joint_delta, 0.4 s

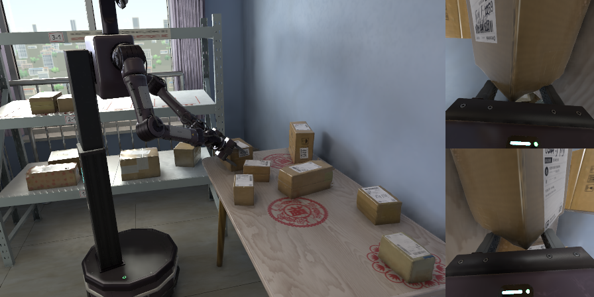R joints 0 26 -29 83 14 -33 -55, 567 -262 79, 75 -12 -65, 65 -8 76, 70. L joints 52 3 -107 56 1 -49 12, 592 -63 77, 76 -8 -65, -64 8 -76, 70. Torso joints 832. Base. Camera -259 -1632 704, 44 83 -34, 88 -48 -3

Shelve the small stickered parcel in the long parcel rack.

R471533545652467390495501 L553568566671416415509500 B500500500
